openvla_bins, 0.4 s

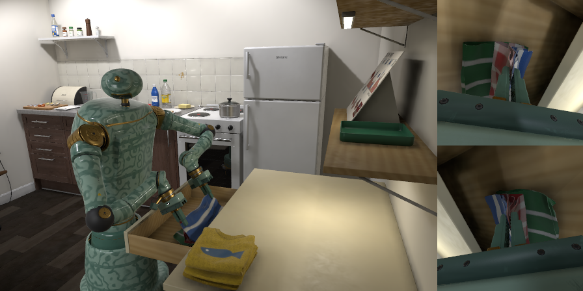R -143 322 1303, 50 86 6, -79 43 43, 5. L -42 250 1549, 51 86 5, 79 -43 -44, 5. Base. Camera 1392, -2 -96 -27

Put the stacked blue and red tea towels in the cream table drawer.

110 144 139 126 129 124 1 111 144 140 126 130 126 0 128 128 128
